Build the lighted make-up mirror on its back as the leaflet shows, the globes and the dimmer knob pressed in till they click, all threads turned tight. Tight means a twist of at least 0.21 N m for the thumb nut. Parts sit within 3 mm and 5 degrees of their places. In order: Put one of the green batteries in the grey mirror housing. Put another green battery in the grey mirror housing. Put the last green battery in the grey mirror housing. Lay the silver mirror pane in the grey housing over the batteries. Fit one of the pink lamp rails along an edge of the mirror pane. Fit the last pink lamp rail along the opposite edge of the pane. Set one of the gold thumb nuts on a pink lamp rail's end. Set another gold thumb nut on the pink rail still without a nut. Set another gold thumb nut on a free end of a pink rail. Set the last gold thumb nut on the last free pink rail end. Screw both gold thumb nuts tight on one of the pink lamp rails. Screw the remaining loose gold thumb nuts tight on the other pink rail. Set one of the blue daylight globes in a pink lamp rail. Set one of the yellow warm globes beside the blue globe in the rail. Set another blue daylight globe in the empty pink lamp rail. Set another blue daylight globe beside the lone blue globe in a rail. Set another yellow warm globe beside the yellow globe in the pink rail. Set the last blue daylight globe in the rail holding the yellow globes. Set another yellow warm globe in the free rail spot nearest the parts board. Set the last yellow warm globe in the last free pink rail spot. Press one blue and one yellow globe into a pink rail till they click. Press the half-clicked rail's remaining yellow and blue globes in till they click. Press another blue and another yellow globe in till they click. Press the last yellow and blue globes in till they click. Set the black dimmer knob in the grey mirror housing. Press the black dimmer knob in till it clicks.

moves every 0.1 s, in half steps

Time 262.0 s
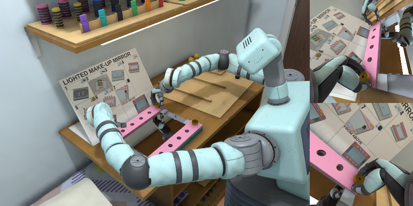C534 R493676509501600500429501570029t514519604i518561605m503560605e573632531 L445676456500600499515499401027t514481604i518440605m503443604e481634369

R502496502498398500500 L504496499500402500500
R502498502500398500500 L502496500500402500500
R504498501500398502500t500499500 L502496500502402500500
R504496501498398500500t499499500 L502496500500400502500
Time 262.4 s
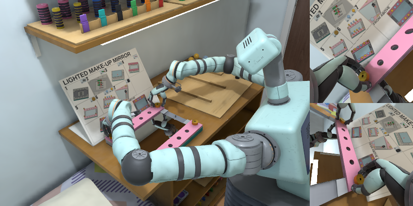C534 R494676509501600501400501499031t514518604i518561605m503561605e583642539 L446676456501600500579499438028t514482604i518440605m503442604e482628368

R502496502498400500500 L502496500500400502500
R502498502498400500500 L502496500500400500500
R502498502500398500500 L502496500498400500500
R502496500500398502500 L502496502498400500500
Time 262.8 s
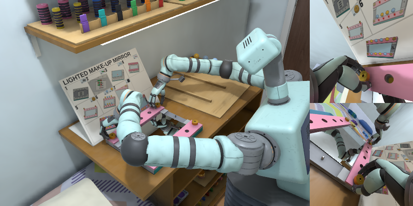C534 R494676509501600501429501429031t513518604i518561605m503561605e580647537 L446676456500600501599500510028t514482604i518440605m503442604e480624381

R504496499498400502500 L504496501498402500500m500498500e504474600
R504496499500408500500 L504494499498408500500t499501500i500499500m500497500
R502496500500416500500 L504494499498416500500m500497501
R503494497502438502500 L504494499498438500500
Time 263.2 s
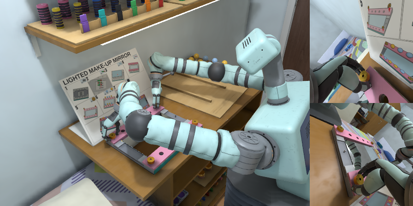C534 R493676510500600499489499401031t513518604i518561605m503561605e566643522 L446676456500600500572500569030t514482604i518439605m503439605e482618399

R505496495502470502500 L504494499498472500500t499501500m500499501
hold
R508496500 L504496501500500500500
Li500499501
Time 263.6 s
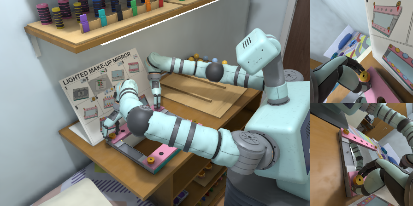C534 R493676509499600500496500400031t513518604i518561605m503561605e562640517 L446676456500600500567500574031t513483604i518439605m503439605e483617403

hold
Rt500504500i500495500m500496500 Lt500495500i500504500m500505500
Li500506500
Rt500504500i500495500m500496500 Lm500505500
Rt499500500i500499500m501500500 Lt499500500i500501500m501500500
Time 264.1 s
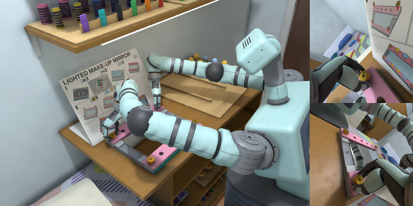C534 R493676509500600500496500400024t513521604i518558606m503558605e562640517 L446676456500600500567500574024t513479604i518442606m503444605e483617403

Rt500505499i500496499m501499500 Lt500496499i500503499m500500499
Rt501511497i500492498m500497499 Lt500492498i499505498m500501499
Rt501512497i500491498
Lt500492498i499507498m500503499
R506496499500520500500t501512497i499490497m500495498 L504496499500520500500i500507499
R505496497502556500500i499489497 L504496499500554500500t501491498i500508498
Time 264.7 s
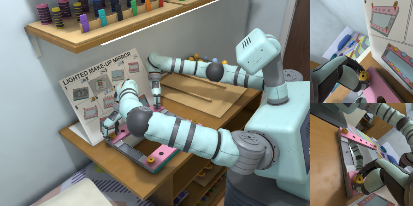C534 R493676510500600500490500401021t513523604i518557605m503557605e564641520 L446676456500600500572500570022t513478604i517442605m503445604e483618401

R505498497500580500500t501514496m501495498 L504496499500578500500t501490498
R506496499498592500500m501495499 L502496500500590500500t501489498i500509498m500503500
R504496499498598500500 L502496500500594500500t500487496i499510497m500504499e494526419
R504498499500600502500 L502496500502596500500t500486496i499511497
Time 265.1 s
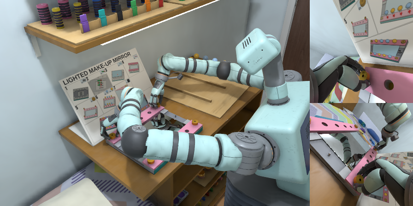C534 R493676509501600501430501429021t511523604i518556605m503557605e579647535 L446676456500600499599500511021t514477604i518443605m503445605e480623384

R504498499500600502500 L502496500502598500500
R502498500498600500500 L502496500500598500500
R502498500498600500500 L502496500500596500500
R504498501500600502500 L502496500502596500500
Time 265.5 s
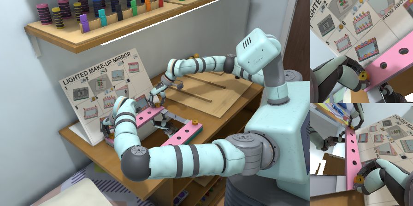C534 R493676509501600500400501497021t511523604i518556605m504557605e584640540 L446676456499600499580500440021t513477604i517443605m503445605e481627369

R504498501500600502500t504514496 L502496500502598498500
R502498502500600500500 L502496502500598498500
R502498502500602500500 L502496502500596500500
R504498501502602500500 L502496502502596500500
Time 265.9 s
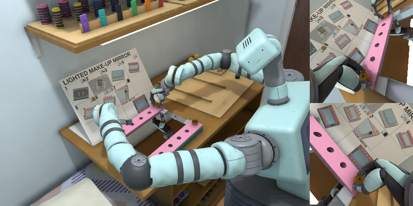C534 R493676509500600499426501567021t513524604i518557606m504557605e575632533 L445676456499600499518499402021t513477604i517443605m503445605e481633368

R504498501502600500500i499488496 L503496503502598498500
R504498501502600500500 L503496503500598498500
R505496503502588500500 L505496503500586500500
R504496501500548500500 L505496503500548500500
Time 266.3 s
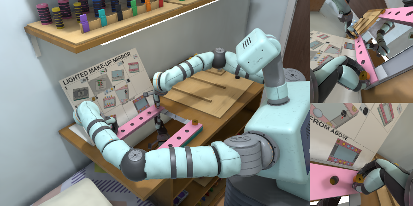C534 R493676509500600500483500599020t514523604i518556605m504556605e564623517 L445676456500600500456500410021t514477604i517443605m503445604e479639382

R504496501500514500500 L505496503500516500500
hold
hold
R504496499500496500500t500510497i499493498m500498499 L504496501498494500500t499491498i500507499m501502500
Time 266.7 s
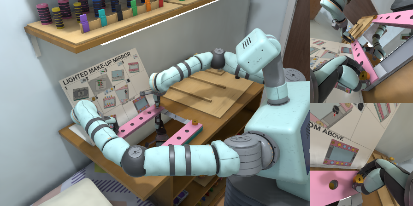C534 R493676509500600500496500600021t514523604i518556605m504556605e563623516 L445676456500600501444501417021t514477604i517443605m503445604e479639385

R504496499500486500500t500502500i500498500m500499500 L504496501498484500500t500498500i500502500m500501500e501494494
R506498499500450500500t500499500i500501500m500501500 L504496501498452500500t500501500i500499500m500499500
R506498499500412500500t500498500i500501500m500501500 L504496501500416500500t500501500i500498500m500498500
R504498499498394500500t499498500i500502500m500502500 L504496499500398500500t501501500i500498500m500497500
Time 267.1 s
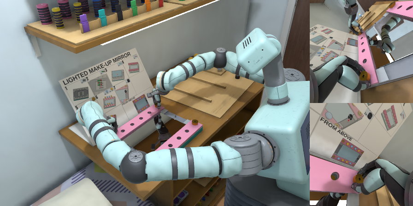C534 R493676509501600500460500592024t515521604i518558605m503557605e568626525 L445676457499600500477500403024t513480604i518442605m503444605e480636375

R504496499498388500500t500498500i500502500m500503500 L504496499500392500500t501502500i500497500m500497500
R506496499500386500500t500497500m500503500 L506496499502392500500m500497500
R504496499500386502500t500498500 L506496499502392500500i500499500
R504498499498386502500i500500499 L504496499500390500500t500501500m500498500
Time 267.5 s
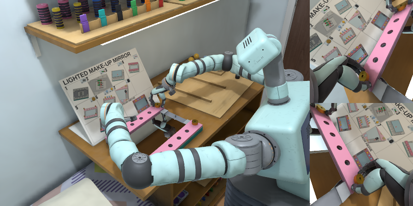C534 R494676509501600501404501529030t515519604i518561606m503561605e581638538 L446676456500600499556499417029t514481604i518439605m503441605e482628366

R504498501498386500500 L500496500500388502500m500498500e492478545
R503498503498388500500 L500496502500388502500t499501500
R502496502498388500500 L502496502500390500500
R502496502498386500500 L502494500498390500500i500499500
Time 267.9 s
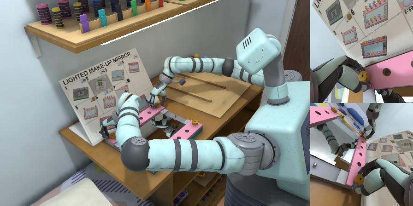C534 R494676509501600501416501446030t515518604i518561605m503561605e582646538 L446676456501600501599499488030t513482604i518439605m503439605e480624378

R502498500498388500500t499499500 L502494500496390501500
R503496497500398502500i500500501 L504496499496402501500
R503496497500412502500m500501500 L504494499498416500500t500501500
R504496499502428500500t499499500 L504494499498430500500
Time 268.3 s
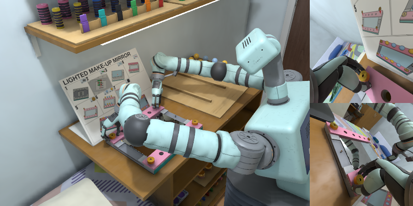C534 R493676510500600499478499402031t514518604i518561605m503561605e567643524 L446676456500600500581499559031t513482604i518438605m503439605e482619397

R505496497502460500500 L504494499498460500500
Ri500501500
hold
R506496501502500502500
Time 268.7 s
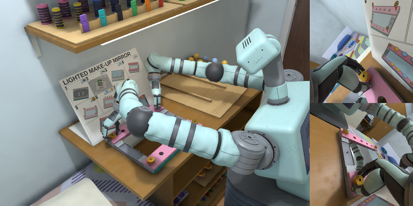C534 R493676509500600499496499400032t513517604i518562606m503562605e562640517 L446676456500600500569500572032t513483604i518438605m503439605e483617402

hold
R506496499
Rt499503500i499495500m500496500 Lt500496500i500504500m500503500
Rt499504500i499494500m500495500 Lt500495500i500505500m500504500
Rt500504500 Li500505500
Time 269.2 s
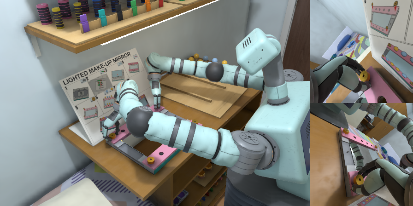C534 R493676509500600500496500400029t513518604i518560606m503560605e562640517 L446676456500600500570500572029t513482604i518440605m503440605e483617402

Rt500504500i500498499m500497500 Lt500498500i500502500m501500500
Rt500501500i500497499m500500499 Lt500494499i500504499m500501500
Rt501507498i500493498m500498499 Lt501488497i500508498m500502499
Rt501513496i500489497m500496498 Lt501485496i499510497m500504499
Rt501514496i500488497m500495499
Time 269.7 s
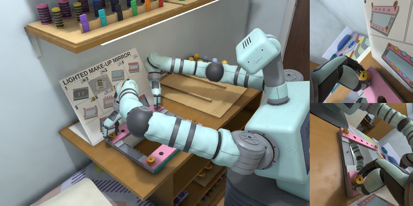C534 R493676509500600500496500400022t513522604i518557605m503557605e562640517 L446676456500600500570500572021t513477604i518443605m503444604e483617402

R508496498500510500500m500495499 L502496500500510500500t501485496i499512497m500504499
R506496499500546500500e536538549 L502496500500544500500
R506496499500578500500t502512497 L502496500500576500500
R506496499500592500500t502514496 L502498500500588500500e487528427
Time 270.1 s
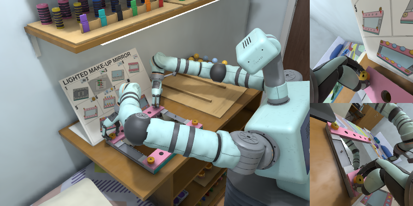C534 R494676509500600501465501406021t512522604i519556605m503556605e570646527 L446676456500600499589500546021t512477604i517443605m503445604e481620394

R504498499500598500500 L502498500502592500500
R504496499498600500500t503514496 L502496500502596500500
R502496500498598502500m501495498 L502498500500596500500
R502498502500598502500 L502498502500596500500
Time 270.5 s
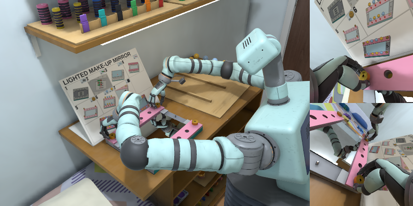C534 R493676509501600501410501456021t512523604i519555605m503557605e582648538 L446676456500600499597500476021t512477604i517443605m503445604e480625376

R502498502500600500500e503478505 L502496502502596500500e508514447
R502498502498600500500 L502496502502596500500
R503498503500600500500 L504498501500596500500
R503498503500600500500t503512497i498489497m500493498 L504498501500596500500
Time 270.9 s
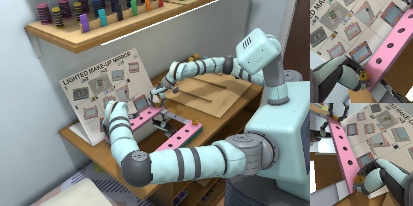C534 R493676509501600500404501529021t513524603i519556605m504558605e581641538 L445676456500600499556500417021t512477604i517443605m503445604e482628366

R503498503502600500500 L502496502500596500500
R505498503502600500500 L502496502500596500500
R505498503502600500500e444450435 L505496503500596500500t503487496i500511497
R505498503502600500500t499512497 L505496503502596500500t502487496i500510497m501502499
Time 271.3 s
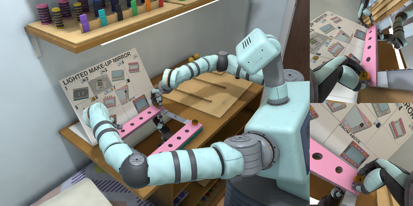C534 R493676509500600499451501587020t516523604i518556606m503556605e570631527 L445676456500600500486500401021t513477604i517443605m503445604e480635373

R507496503502592500500 L507496503502590500500
R507496503502558500500 L507496503500556502500
Rt497513496m500496498 L507496503498520502500t501485496i500511497
hold
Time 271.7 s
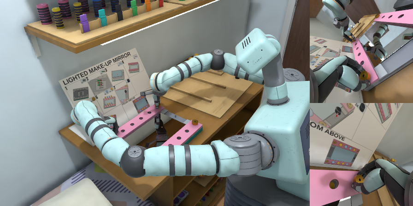C534 R493676509500600500493500600021t516522604i518556605m503555605e563625517 L445676457501600501446501416021t513478604i518443605m504445604e479638384

hold
R506496501500496500500t497510497i499492497m501497499 L506496501498496500500t501488497i499508498m500502500
R506496501500486500500t499503499i500497499m500499500 L506496501498486500500t501496499i500503499m500501500
R508498498500452500500t500499500i500501500m500501500 L506496499498454502500t500501500i500499500m500499500
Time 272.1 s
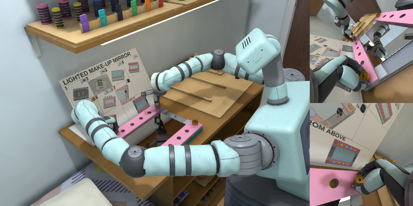C534 R493676509500600500488500599021t516522604i518556605m503556605e564625518 L445676457501600500450501413021t512478604i518444605m504445604e479638383

R506498499500414500500t500499500i500501500m500501500 L506496499498418502500t501501500i500498500
R506496499500396500500t500498500i500501500m500502500 L504496499500400500500t501501500i500497500m500498500e512470434
R504496499500390500500t500497500i500501500m500502500 L504496499502394500500t501501500i500497500m500497500
R504498499500388500500t500497500i500502500m500503500 L503496497500394502500t501502500i500497500m500497500
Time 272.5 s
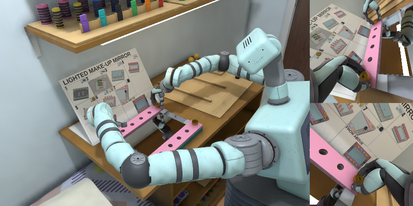C534 R493676509501600500424501566026t516520604i518560606m503558605e575635533 L445676456500600499519499402026t513481604i518441605m504443604e481631368

R504498499500386500500m500503500 L504496499500394500500t501502500
R504498501498386500500 L504496499502392500500
R505498503498388500500 L502496500500392502500t500501500m500498501
R503498503498388500500i500501500m500499500 L500496502500392502500
